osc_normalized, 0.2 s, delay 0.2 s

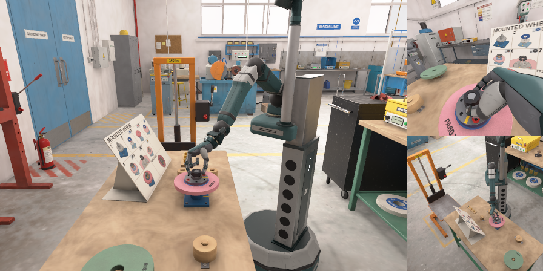R 54 740 125, -51 56 -65, 74 67 0, 23, tips 10 23 124, 14 76 126, 7 45 63. Base. Camera -555 1429 572, 61 -73 -31, -77 -64 0

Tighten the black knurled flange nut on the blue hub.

[0.000, 0.000, 0.000, 0.000, 0.000, 0.000, 0.30, 0.012, 0.008, 0.006, 0.000, -0.022, 0.000, 0.000, 0.000, 0.019, 0.000, 0.000, 0.000]
